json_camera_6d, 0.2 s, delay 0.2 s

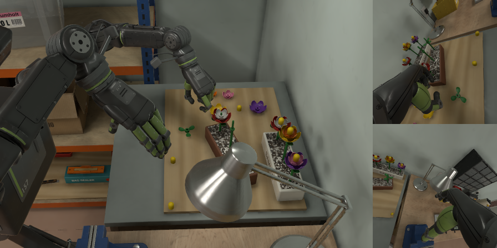R -94 25 834, 1 71 70, 93 26 -27, 96, tips 15 -12 123, 21 106 124, 4 106 125, -13 107 122, -28 104 102. L 34 -52 1307, 0 71 71, -68 -51 52, 15, tips 17 -25 106, 17 -68 108, 6 -44 74, -10 -40 66, -22 -39 59. Base. Camera 998, 0 -71 -70
{"right": {"position": [-0.094, 0.025, 0.834], "rotation": [0.371, -0.656, 0.657, 0.929, 0.258, -0.267], "gripper": 0.096, "thumb": [0.015, -0.012, 0.123], "index": [0.021, 0.106, 0.124], "middle": [0.004, 0.106, 0.125], "ring": [-0.013, 0.107, 0.122], "little": [-0.028, 0.104, 0.102]}, "left": {"position": [0.034, -0.052, 1.307], "rotation": [-0.733, 0.482, -0.480, -0.680, -0.515, 0.522], "gripper": 0.015, "thumb": [0.017, -0.025, 0.106], "index": [0.017, -0.068, 0.108], "middle": [0.006, -0.044, 0.074], "ring": [-0.010, -0.040, 0.066], "little": [-0.022, -0.039, 0.059]}, "base": [0.000, 0.000, 0.000]}

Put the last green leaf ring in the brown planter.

{"right": {"position": [-0.094, 0.025, 0.833], "rotation": [0.371, -0.656, 0.657, 0.929, 0.258, -0.267], "gripper": 0.096, "thumb": [0.015, -0.012, 0.123], "index": [0.021, 0.106, 0.124], "middle": [0.004, 0.106, 0.125], "ring": [-0.013, 0.107, 0.122], "little": [-0.028, 0.104, 0.102]}, "left": {"position": [0.022, -0.016, 1.364], "rotation": [-0.753, 0.463, -0.467, -0.658, -0.529, 0.536], "gripper": 0.015, "thumb": [0.017, -0.025, 0.106], "index": [0.017, -0.068, 0.108], "middle": [0.006, -0.044, 0.074], "ring": [-0.010, -0.040, 0.066], "little": [-0.021, -0.039, 0.059]}, "base": [0.000, 0.000, 0.000]}
